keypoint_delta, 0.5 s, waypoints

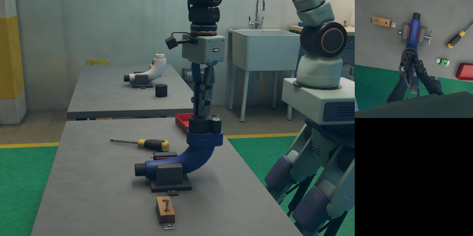R 64 285 978, 0 100 0, -57 0 82, 7. Base. Camera 476, 1 30 95, 100 -2 0

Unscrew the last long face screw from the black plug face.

R501501500497500487503500513 B500500500
